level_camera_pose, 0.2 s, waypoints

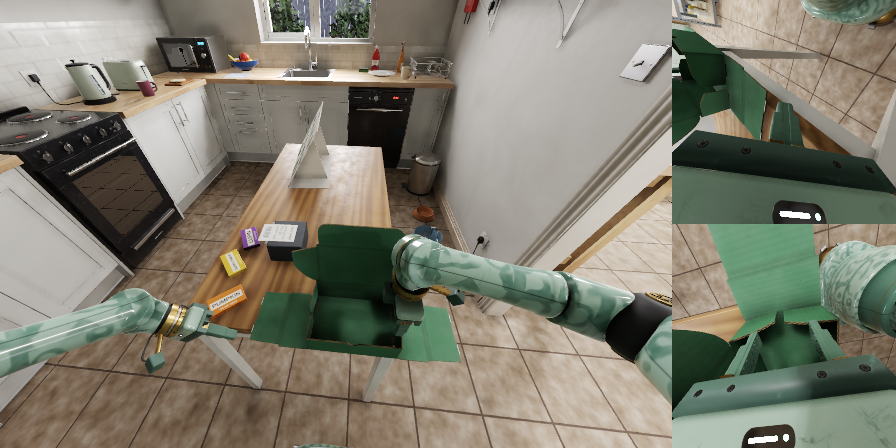R 145 515 239, 1 100 0, -10 0 -100, 67. L -263 584 221, 71 70 5, -71 70 8, 0. Base. Camera 596, 0 68 73, 100 0 0
R536629310501600500490500400067 L434646305571570505429570508000 B500500500

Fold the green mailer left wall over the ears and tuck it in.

R536630310501600500490500400068 L436651305571570506429570507000
